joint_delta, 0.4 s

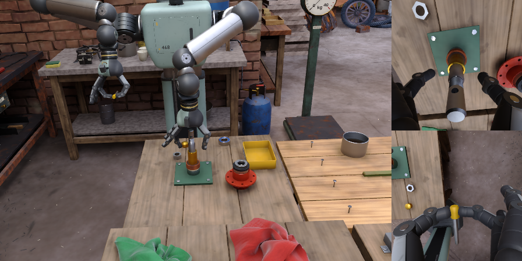R joints 137 55 -120 139 -74 8 -99, 436 -245 1040, 28 0 -96, -1 -100 -1, 8, tips 0 -17 129, 23 78 145, 0 9 130, -23 78 145. L joints 108 8 -122 79 -65 23 59, 589 47 909, 0 0 -100, 23 97 0, 72, tips 0 45 145, 23 -103 129, 0 -44 146, -23 -97 134. Torso joints 711. Base. Camera 1661 84 1544, -88 -2 -47, 1 100 -5

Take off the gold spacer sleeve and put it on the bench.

R500500500500500500500492t500509495i500501500m500485491r500501500 L478497495492511484499485t500492500i500500501m500508500r500495495 B500500500
